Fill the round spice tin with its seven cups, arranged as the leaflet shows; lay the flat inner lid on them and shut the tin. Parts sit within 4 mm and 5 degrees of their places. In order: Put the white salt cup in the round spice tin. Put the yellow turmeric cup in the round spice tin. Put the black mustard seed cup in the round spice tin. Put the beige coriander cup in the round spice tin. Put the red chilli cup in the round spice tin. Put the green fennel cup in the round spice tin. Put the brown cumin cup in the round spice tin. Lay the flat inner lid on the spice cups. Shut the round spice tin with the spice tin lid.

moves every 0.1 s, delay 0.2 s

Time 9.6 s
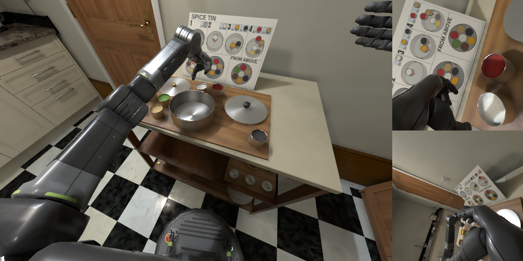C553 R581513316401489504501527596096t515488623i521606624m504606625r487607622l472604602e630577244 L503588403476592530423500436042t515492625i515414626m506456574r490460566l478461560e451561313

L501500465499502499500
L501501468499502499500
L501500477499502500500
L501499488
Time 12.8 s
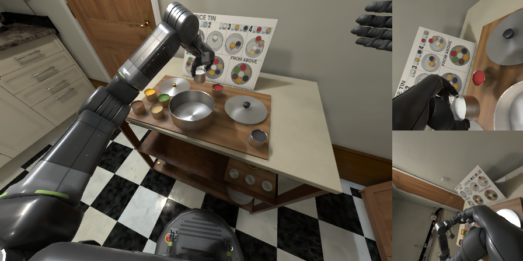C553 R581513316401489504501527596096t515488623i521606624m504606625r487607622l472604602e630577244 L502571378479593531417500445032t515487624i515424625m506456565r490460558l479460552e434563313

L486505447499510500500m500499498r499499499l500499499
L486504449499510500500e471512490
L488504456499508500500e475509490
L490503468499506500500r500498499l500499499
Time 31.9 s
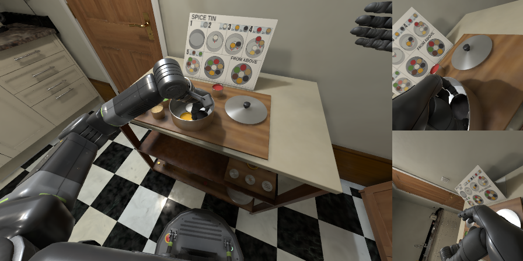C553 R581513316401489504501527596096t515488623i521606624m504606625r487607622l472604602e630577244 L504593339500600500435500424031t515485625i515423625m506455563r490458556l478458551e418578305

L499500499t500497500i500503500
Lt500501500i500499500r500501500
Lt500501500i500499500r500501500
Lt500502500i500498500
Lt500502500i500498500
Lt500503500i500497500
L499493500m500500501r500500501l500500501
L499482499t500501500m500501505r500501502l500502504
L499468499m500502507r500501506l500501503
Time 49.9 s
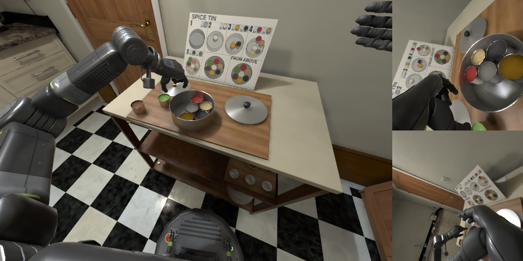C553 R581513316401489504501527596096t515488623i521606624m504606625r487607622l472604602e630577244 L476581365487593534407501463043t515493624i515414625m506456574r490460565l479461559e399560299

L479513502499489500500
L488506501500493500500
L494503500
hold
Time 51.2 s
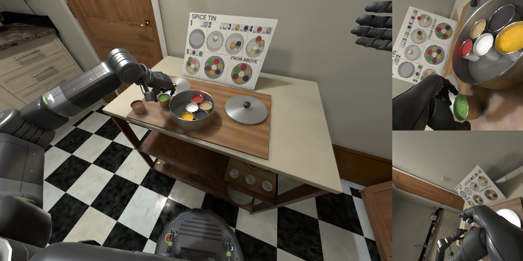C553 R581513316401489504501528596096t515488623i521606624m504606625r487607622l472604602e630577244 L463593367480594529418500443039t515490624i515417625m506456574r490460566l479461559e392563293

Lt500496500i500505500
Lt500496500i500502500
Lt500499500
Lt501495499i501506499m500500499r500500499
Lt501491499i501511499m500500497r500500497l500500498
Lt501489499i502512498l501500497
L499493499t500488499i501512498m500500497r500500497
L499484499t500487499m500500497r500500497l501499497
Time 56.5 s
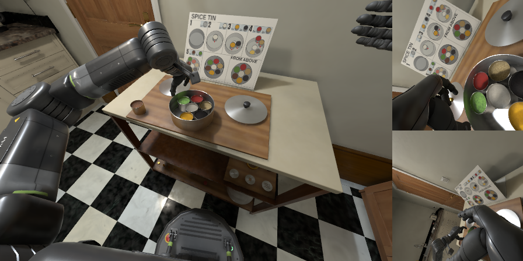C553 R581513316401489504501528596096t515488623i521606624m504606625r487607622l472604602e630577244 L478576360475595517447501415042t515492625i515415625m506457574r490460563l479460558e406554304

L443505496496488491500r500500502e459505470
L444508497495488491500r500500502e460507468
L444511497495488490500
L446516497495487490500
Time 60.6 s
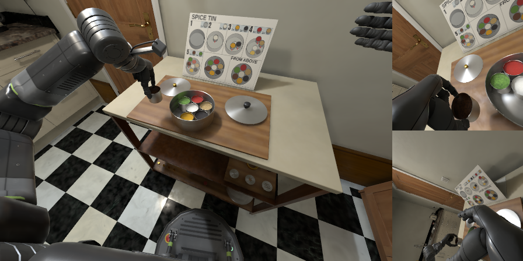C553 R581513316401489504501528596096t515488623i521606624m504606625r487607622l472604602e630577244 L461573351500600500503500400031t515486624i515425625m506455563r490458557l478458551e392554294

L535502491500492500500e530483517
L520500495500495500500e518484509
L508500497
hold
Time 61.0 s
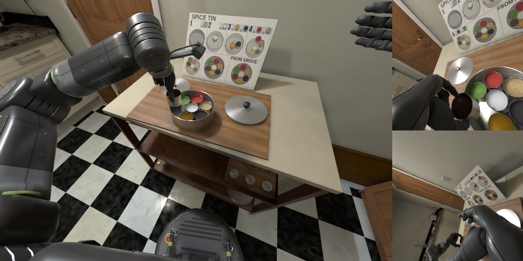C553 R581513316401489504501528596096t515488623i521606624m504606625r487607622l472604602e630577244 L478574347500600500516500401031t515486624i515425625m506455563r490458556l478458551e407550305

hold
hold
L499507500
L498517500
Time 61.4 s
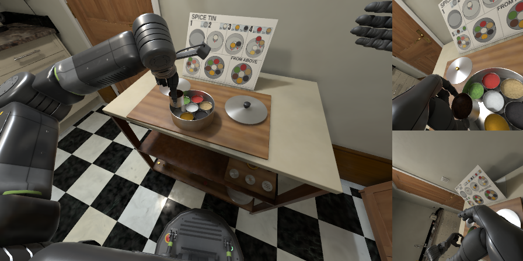C553 R581513316401489504501527596096t515488623i521606624m504606625r487607622l472604602e630577244 L479574347500600500517500402031t515486624i515425625m506455563r490458556l478458551e409548305

L497525499
L497527499
L498528499
L499527499
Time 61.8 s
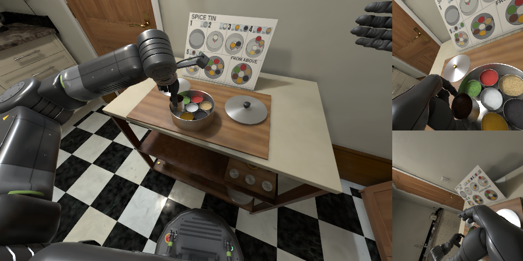C553 R581513316401489504501528596096t515488623i521606624m504606625r487607622l472604602e630577244 L479581347500600500517500401031t515486624i515425625m506455563r490458556l478458551e408551305

L499521500
L499516499
L499508499
hold
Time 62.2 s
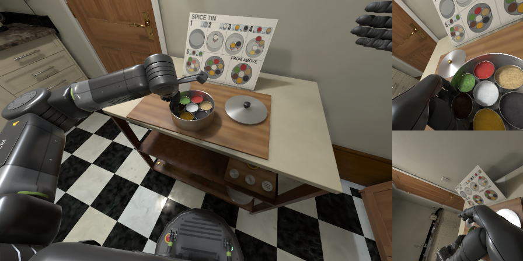C553 R581513316401489504501527596096t515488623i521606624m504606625r487607622l472604602e630577244 L479591347500600500517500401031t515486624i515425625m506455563r490458556l478458551e407557304

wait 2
L499500499t501494499i501506499
Lt499500500i500501500
Lt500501500i500499500
L499499500t500501500i500498500
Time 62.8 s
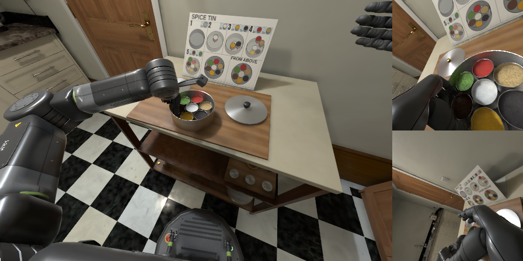C553 R581513316401489504501527596096t515488623i521606624m504606625r487607622l472604602e630577244 L479593347500600500517500401032t515487624i515425625m506455563r490458556l478458551e407558304

Lt500502500i500498500
Lt500502500i500497500
Lt500503500i500497500
L499493499t500501500i500496500m500501504r500501502l500501501e499494500
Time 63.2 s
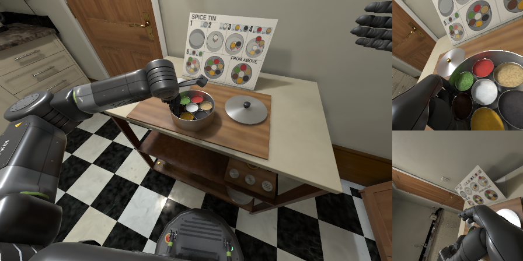C553 R581513316401489504501528596096t515488623i521606624m504606625r487607622l472604602e630577244 L479593347500600500517500401036t514489624i515422625m506455563r490458556l478458551e407558304

L499482499t501499500m500502507r500502506l501502505e501488501
L499469499m500501509l500501504e503483502
L499460500l500500505e504481503
L498461508500502501500t500494500i500506500m500499505r500500505l500501505e505481503
L496473522501507504500t500489500i500512500e504484502
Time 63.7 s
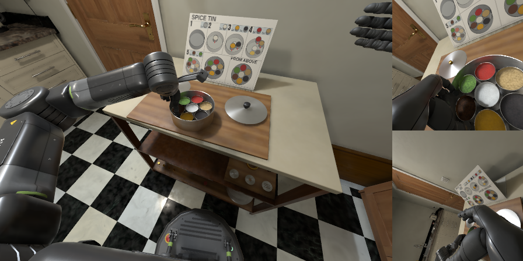C553 R581513316401489504501527596096t515488623i521606624m504606625r487607622l472604602e630577244 L479588347500600500517500401037t515489624i515418625m506457569r490460561l478460554e407555305

L494487536501512507500t500488500i500512500l501501503e504491502
L492497546502516508500t500490500i500505500
L492502550502517508500t500498500i500504500
L492504552503517509500t500498500
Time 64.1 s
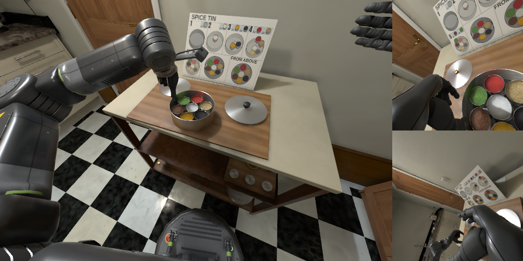C553 R581513316401489504501527596096t515488623i521606624m504606625r487607622l472604602e630577244 L478576355495600501509501400023t515480624i515428626m506456574r490460566l478461559e409548306

L492507550503517509500i500504499
L492510549503518509500t501493499i501508498m500500498r500500498l500500498
L492515547503518509500t500499500i500501500m500500501r500500501l501500500e515503506
L493521544503518509500t500497499i500503499m499500500r500500499l500500499e516505506
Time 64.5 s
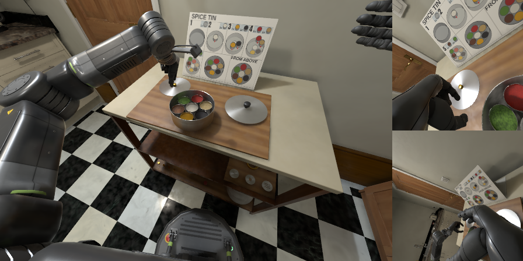C553 R581513316401489504501528596096t515488623i521606624m504606625r487607622l472604602e630577244 L474578378483598506483503402017t515476624i515432625m506456574r490460566l479461560e414549308

L493527540503517509500t499502500i499496501m500500502r500500501l500500501
L494533536503517509500
L495531530503515507500
L496525521502511505500
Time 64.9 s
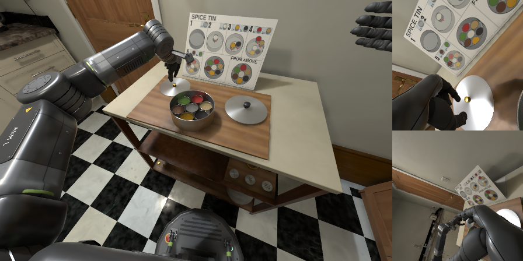C553 R581513316401489504501528596096t515488623i521606624m504606625r487607622l472604602e630577244 L471587395473595513460501408014t515474624i515434625m506456574r490460565l479461559e421552310

L497514512502507503500
L499506504
hold
L499500499
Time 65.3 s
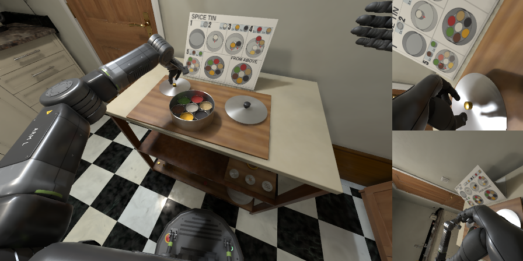C553 R581513315401489504501528596096t515488623i521606624m504606625r487607622l472604602e630577244 L470595403468593519448500415016t515475624i515432625m507456575r490460566l478461560e424555311

hold
L499501499
L499505499
L499510499t500498500i500502500
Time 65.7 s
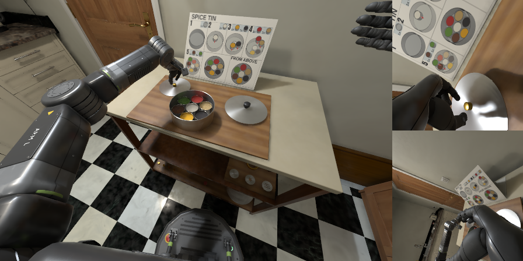C553 R581513316401489504501527596096t515488623i521606624m504606625r487607622l472604602e630577244 L470596403468593520447500415016t515475624i515432625m507456575r490460566l478461560e424555311

L498513499i500503499m500500499
L498511499t501493499i501508498m500500497r500500498l501500498
L499507500t500497500i500504500m499500500r500500501l501500500
L499503499t500497501m500500501r500500501
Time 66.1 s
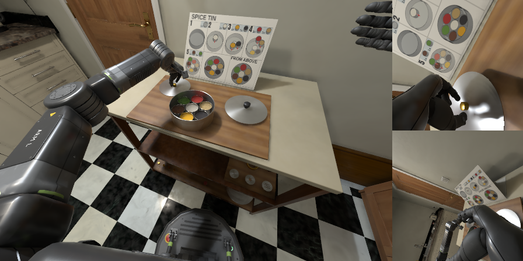C553 R581513316401489504501528596096t515488623i521606624m504606625r487607622l472604602e630577244 L469600403468593520447500415013t515473624i515434625m507456574r490460566l478461560e424558311

L499501499i500495501r500500501l500500501
Lt500498501
Lt500496500
Lt500495500
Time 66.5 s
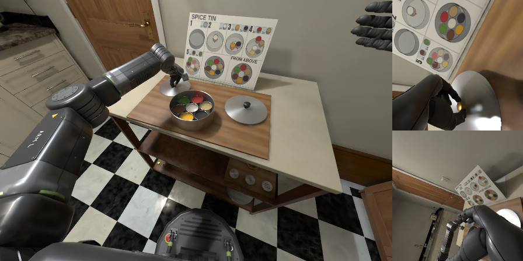C553 R581513316401489504501527596096t515488623i521606624m504606625r487607622l472604602e630577244 L470601404468593520447500415008t515469624i515436625m506457574r490460566l479461559e424558311

Lt501498500
Lt501495498i500504499m500500499r500500499
Lt502492497i501509498m500500497r500500497l500500498
L499495499t502489496i501511497l501500497
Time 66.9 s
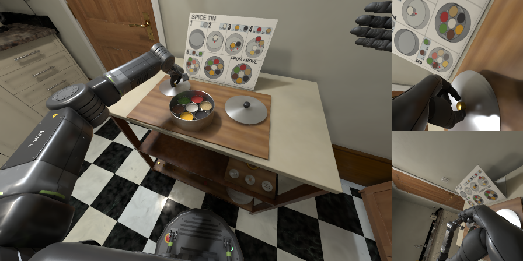C553 R581513316401489504501527596096t515488623i521606624m504606625r487607622l472604602e630577244 L469601404468593520447500415008t514467625i516432625m507456574r490460566l479461560e424558311

L499482499i501508498m500500497r500500497
L499464499t501493498i501506499m500500497r500500497l501499497
L499448499t500495499i500505499m500500497r500500497e504473502
L503448490500503500500t500496499i500504499m500500497r500500497l500500498
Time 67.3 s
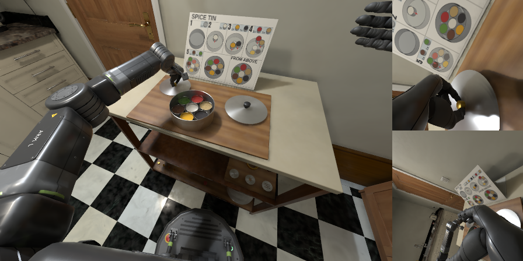C553 R581513316401489504501528596096t515488623i521606624m504606625r487607622l472604602e630577244 L469597403468593520447500415003t515464623i516436624m507456571r490460563l479461557e424555311

L509458477500508500500t500495499i500505499m500500497r500500497l500500498
L515477462500513500500t500493498i501506498m500500497l500500498
L519490452500516500500t500492497i501507498m500500497r500499498l500499498
L522499445500518500500t501491497i502508498m500500497r500499498l500499498e472503490
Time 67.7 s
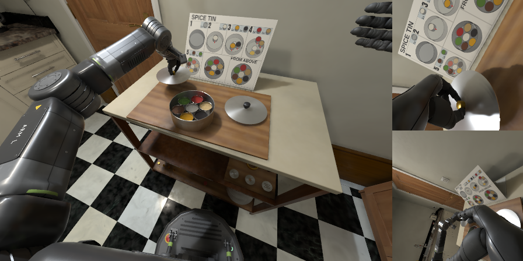C553 R581513316401489504501527596096t515488623i521606624m504606625r487607622l472604602e630577244 L471581400469593521444500417004t515465624i515436625m507456568r490460560l479460554e422549311

L522503443499519500500i501509498
L523502443499520500500m500499498r500499499l500499499
L523503443499520500500r500499499l500499499
L523503444499520500500
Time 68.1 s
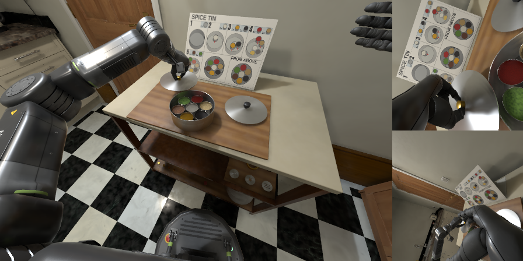C553 R581513316401489504501527596096t515488623i521606624m504606625r487607622l472604602e630577244 L480579381475592529426501433003t515464623i516436625m507456564r490459557l478459552e411549307

L523503445499519500500e488503494
L520502451499517499500r499499499e493501496
L515501463499513499500
L509501477499508499500
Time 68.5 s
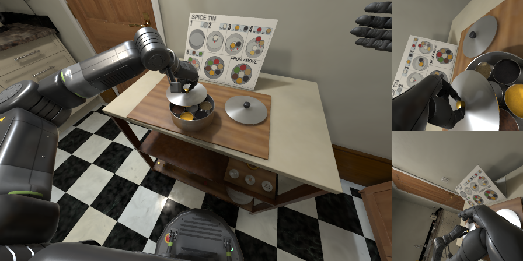C553 R581513316401489504501527596096t515488623i521606624m504606625r487607622l472604602e630577244 L490581359483592534411500455004t515464623i515436625m507455563r490458556l478458551e406551304

L504500489
L500500496500501500500
L499499499
hold
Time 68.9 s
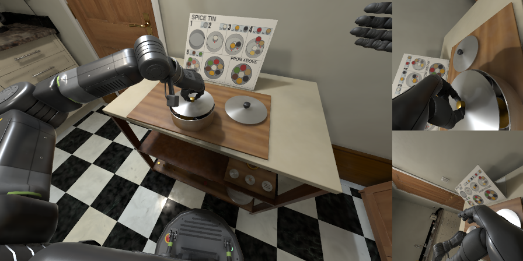C553 R581513316401489504501527596096t515488623i521606624m504606625r487607622l472604602e630577244 L495581349488593536406500467004t515464623i515436625m507455563r490458556l478458551e404552303

L499500499t500491497r500499500
L499506499
L498513500
L498517500
L498516500
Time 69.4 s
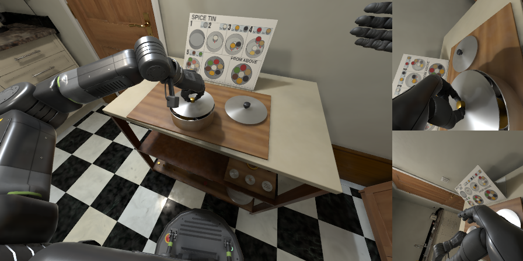C553 R581513316401489504501527596096t515488623i521606624m504606625r487607622l472604602e630577244 L495583349488593536406500467004t514464623i515436625m507455563r490457556l478458551e404553303

L499510499
hold
hold
hold
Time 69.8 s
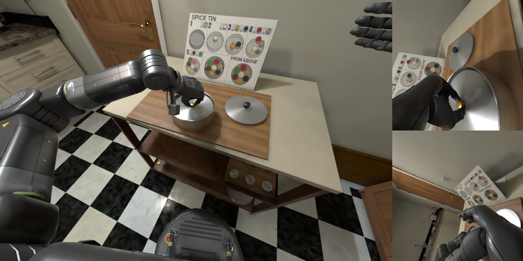C553 R581513316401489504501528596096t515488623i521606624m504606625r487607622l472604602e630577244 L495589349488593536406500467004t514464623i515437625m507455563r490457556l478458551e404556303

L499500499t500495499i501505499
Lt500501500i500501500
Li500499500
Lt500502500i500498500
Lt500502500i500498500
Lt500502500i500498500
Lt501503500m500500501r500500501l500500501
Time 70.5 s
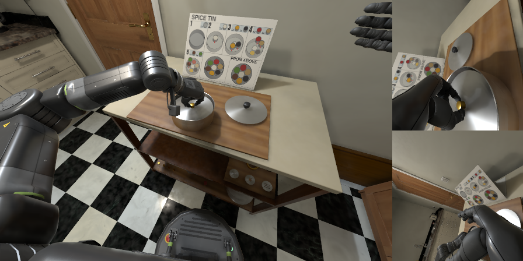C553 R581513316401489504501528596096t515488623i521606624m504606625r487607622l472604602e630577244 L495589349488593536406500467008t514467624i515434625m507455563r490457556l478458551e404556303

L499493499
L499483499t500502500
L503471500t500507500i500495500m500501503r500502502l500500501
L510465501500501500500t500509500i500494500m500501506r500502504l501503503
L524471503500502500500m499501507r500500504l501501503e523481512
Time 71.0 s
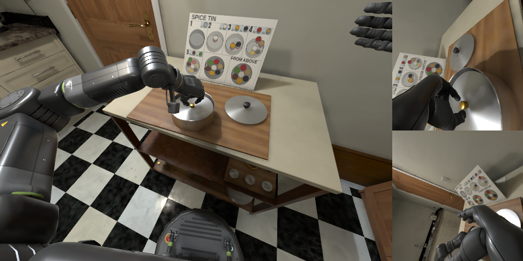C553 R581513316401489504501528596096t515488623i521606624m504606625r487607622l472604602e630577244 L495585349488593536406500467011t514470624i515433625m507455564r490457557l478458552e404555303

L539485504500503500500t501505500m499500506r500501504l501503504
L551498506500504500500m500500505r500500502
L555503506500505500500t501501501m500500502r500500502l501501503
L555504507500505500500t500501501m500500502r500500502
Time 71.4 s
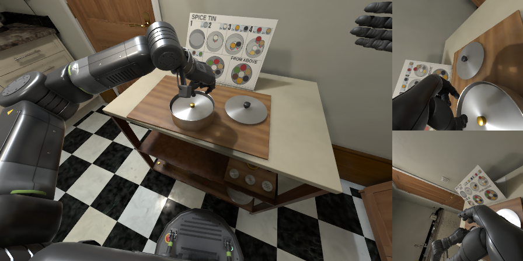C553 R581513316401489504501527596096t515488623i521606624m504606625r487607622l472604602e630577244 L506576351489593536405500470022t515479624i515427625m506456572r490459562l478461556e412548307

L553505507500504499500r500500502
L552508506500504499500r500500502l500500501
L552512506501505499500r500500502l500500501e549503504
L551517506501505500500l500500501
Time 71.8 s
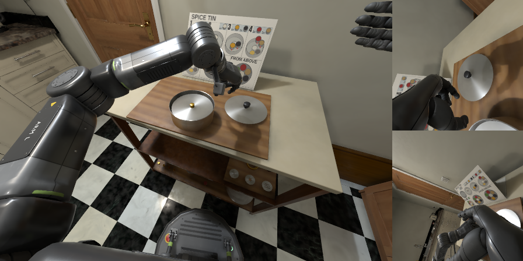C553 R581513316401489504501528596096t515488623i521606624m504606625r487607622l472604602e630577244 L527578354491593536403500475023t515480625i515427625m506457574r490459564l479461558e432548313

L547521506501504499500r500501501
L538522505500504499500
L527519503
L516512502501502499500
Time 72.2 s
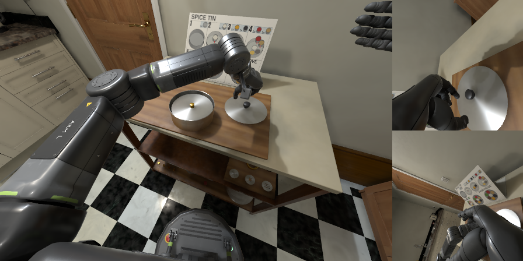C553 R581513316401489504501527596096t515488623i521606624m504606625r487607622l472604602e630577244 L547586357493593536402500481023t515480625i515427625m506457574r490460566l479461559e451551314

hold
hold
hold
L499499499500500500500
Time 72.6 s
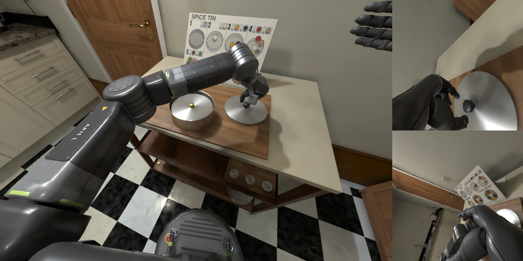C553 R581513316401489504501527596096t515488623i521606624m504606625r487607622l472604602e630577244 L553590358494593537401500484023t515480625i515427625m506457574r490460566l479461559e459554313

hold
hold
L499505499
L499511499t500498500i500502500
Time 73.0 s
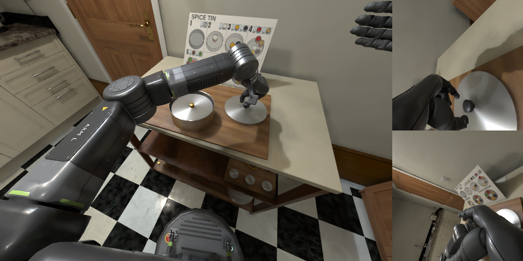C553 R581513316401489504501527596096t515488623i521606624m504606625r487607622l472604602e630577244 L554590358494593537401500484023t515480625i515427625m506457574r490460566l479461559e459554313

L498515499t500495499i500503500
L499513500t500497500i500501500
L499509499t500495500i500504500
L499504499t500496500i500504500
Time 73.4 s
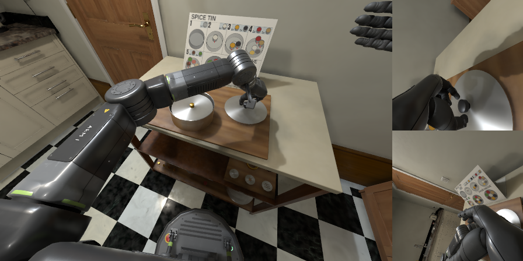C553 R581513316401489504501528596096t515488623i521606624m504606625r487607622l472604602e630577244 L553595358494593536401500484020t515477624i515429625m506457574r490460566l479461559e459556313

Lt500495500
Lt500495500i500504500
Li500504500
Lt500498499i500502499
Lt500494498i500506498m500500499r500500499l500499499
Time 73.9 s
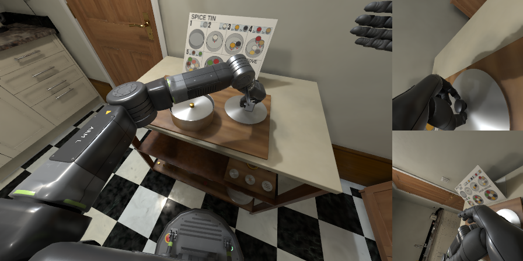C553 R581513316401489504501527596096t515488623i521606624m504606625r487607622l472604602e630577244 L554597358494593537401500484013t515472625i515432626m506457574r490460566l479461559e459558313

Lt501490497i501510497m500500497r500500497l501500497
Lt501489497i501511497
L499492499m500500497r500500497l501499497
L499480499m500500497r500500497l501499497
L499464499m500500497e503479500
L499450499m500500497r500500497l500500498e506471500
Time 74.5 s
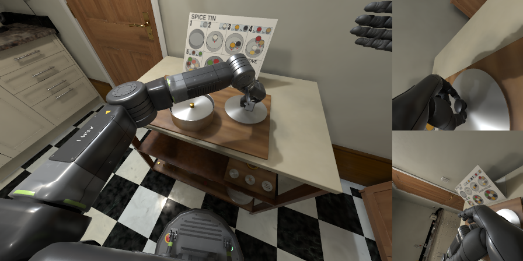C553 R581513316401489504501528596096t515488623i521606624m504606625r487607622l472604602e630577244 L553594358494593536401500484012t515471624i515433625m506456570r490460562l479460555e459556313

L490448497e496472500
L475457495m500500497r500499497l500500498e480480502
L457474494500499500500e461490504
L445489493e448499503
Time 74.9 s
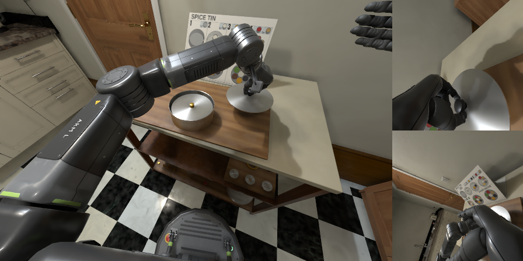C553 R581513316401489504501527596096t515488623i521606624m504606625r487607622l472604602e629577244 L550577357494593537401500484012t515471624i515433625m506456567r490460559l479460553e455547313

L440499491t500490498m500499497r500499498l500499499e443505500
L440502491499499500500e443507496
L440503490e445509493
L440503490499499500500t500490497i502510498r499499499l500499499e445507489
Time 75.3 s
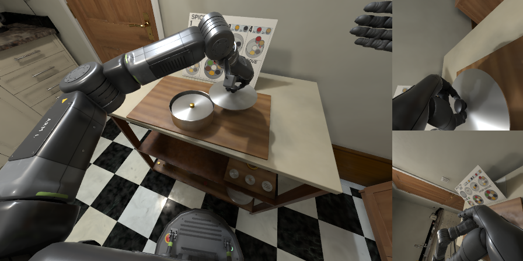C553 R581513316401489504501527596096t515488623i521606624m504606625r487607622l472604602e630577244 L528575354494593537401501483012t515471624i515433625m506456563r490459557l479459551e434547313

L441503491500499500500
L441502492
L448502492499499501500
L459502493499499501500
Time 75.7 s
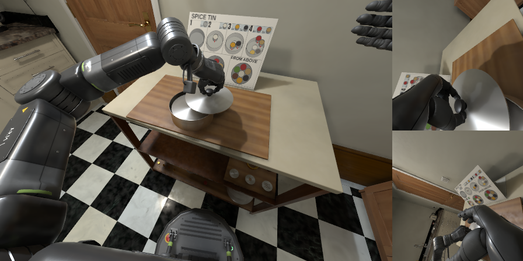C553 R581513315401489504501528596096t515488623i521606624m504606625r487607622l472604602e630577244 L509575351494593537402501482012t515471624i516433625m506455563r490458556l478459551e418549309

L476501495
L490500498
hold
hold
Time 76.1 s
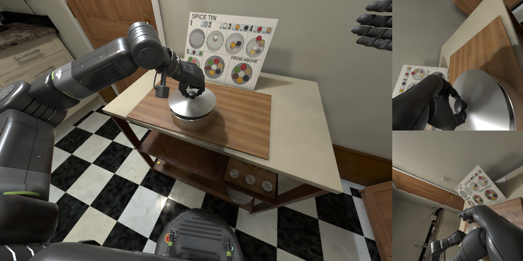C553 R581513316401489504501527596096t515488623i521606624m504606625r487607622l472604602e630577244 L495576349493593536402500481012t514471624i516433625m506455563r490458556l478458551e404551303

L499498499
hold
hold
hold
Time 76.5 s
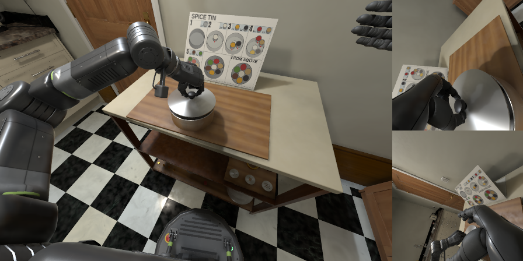C553 R581513316401489504501528596096t515488623i521606624m504606625r487607622l472604602e630577244 L495576349493593536402500481012t514471624i516433625m506455563r490458556l478458551e404551303

L498498499
Lt502490497r500499500
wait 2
L499502500
L500506500
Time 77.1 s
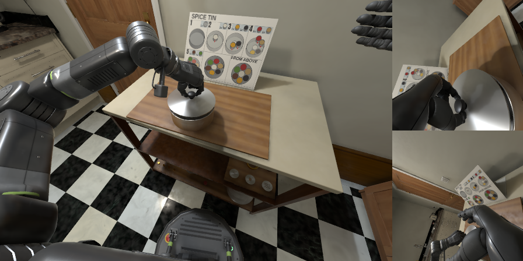C553 R581513316401489504501527596096t515488623i521606624m504606625r487607622l472604602e630577244 L494576349493593536402500481012t515471624i516433625m506455563r490457556l478458551e404551303

L500509500
L500508499
L499507499
L498506499
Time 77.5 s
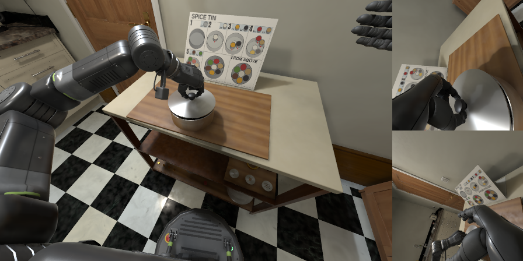C553 R581513316401489504501528596096t515488623i521606624m504606625r487607622l472604602e630577244 L495578349493593536402500481012t515471624i516433625m506455563r490457556l478458551e404552303

L498504499
L499501499
hold
hold
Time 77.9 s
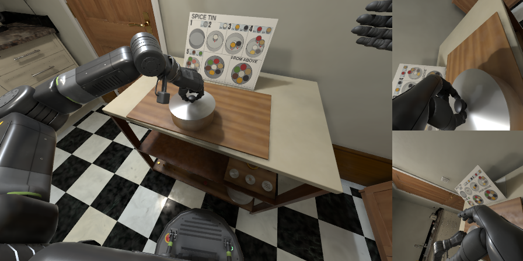C553 R581513316401489504501527596096t515488623i521606624m504606625r487607622l472604602e630577244 L495581349493593536402500481012t515471624i516433625m506455563r490457556l478458551e403554302

Lt500495499i500505499
L499499499t500499500i500499500
Lt500501500
Lt500501500i500498500
Lt500502500i500498500
L499498499t500503500i500497500
hold
L499493499t500505500i500497500m500501503r500501502l500501501
L499483499t500509500i500493500m500500506r500500504l501502505
L497469496m500500507r500501503l500501504e500483500
